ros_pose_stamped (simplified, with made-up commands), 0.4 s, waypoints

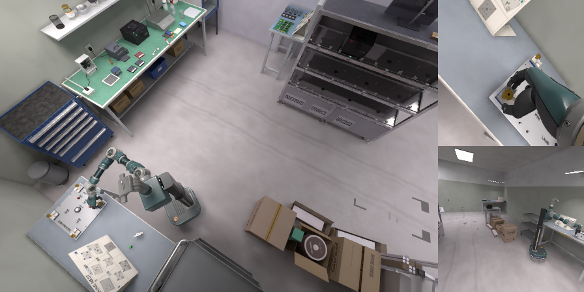R 551 -243 914, 0 0 -100, 66 75 0, 44, tips 15 17 124, 24 76 125, 6 76 125, -10 41 66, -22 39 59. Base. Camera -263 452 2585, -21 -36 -91, -87 49 1
pose: {position: {x: 0.5511, y: -0.2426, z: 0.9144}, orientation: {x: -0.354, y: -0.935, z: 0.001, w: 0.001}}
gripper: {position: 0.0437}
thumb: {thumb_x: 0.0148, thumb_y: 0.0174, thumb_z: 0.1239}
index: {index_x: 0.0237, index_y: 0.0759, index_z: 0.1252}
middle: {middle_x: 0.0063, middle_y: 0.0763, middle_z: 0.1252}
ring: {ring_x: -0.0102, ring_y: 0.0406, ring_z: 0.0656}
little: {little_x: -0.0218, little_y: 0.0394, little_z: 0.0592}
base: {forward: 0.0000, left: 0.0000, turn_left: 0.000}

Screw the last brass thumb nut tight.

pose: {position: {x: 0.5509, y: -0.2407, z: 0.9147}, orientation: {x: 0.005, y: -1.000, z: 0.002, w: 0.001}}
gripper: {position: 0.0439}
thumb: {thumb_x: 0.0142, thumb_y: 0.0171, thumb_z: 0.1238}
index: {index_x: 0.0237, index_y: 0.0759, index_z: 0.1253}
middle: {middle_x: 0.0063, middle_y: 0.0761, middle_z: 0.1251}
ring: {ring_x: -0.0102, ring_y: 0.0406, ring_z: 0.0657}
little: {little_x: -0.0217, little_y: 0.0396, little_z: 0.0592}
base: {forward: 0.0000, left: 0.0000, turn_left: -0.001}
